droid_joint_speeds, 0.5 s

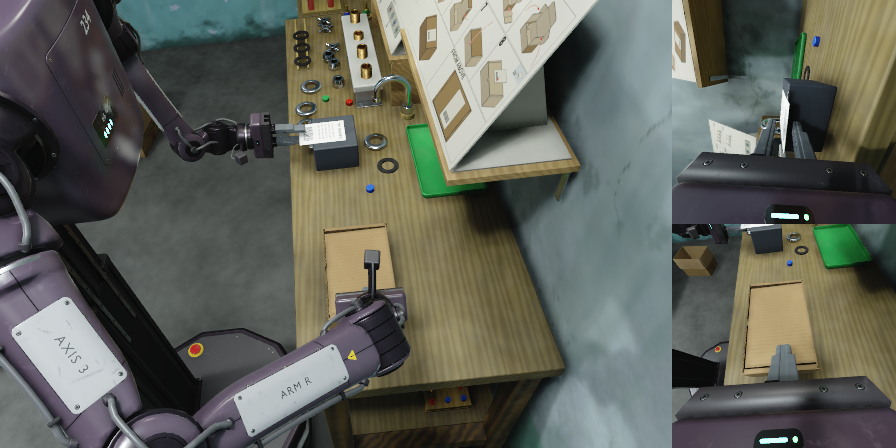R joints 37 44 -64 84 -51 8 22, 453 -81 121, 2 70 -71, 100 -2 1, 0. L joints -25 43 -39 65 63 29 -22, 344 428 78, 100 -1 -7, -7 0 -100, 24. Torso joints 898. Base. Camera 416 -567 916, -1 64 -77, 99 -8 -8

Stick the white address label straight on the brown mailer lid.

[0.00, 0.00, 0.00, 0.00, 0.00, 0.00, 0.00, 1.00, 0.00, 0.00, 0.00, 0.00, 0.00, 0.00, 0.00, 1.00, 0.000, 0.000, 0.000, 0.000]
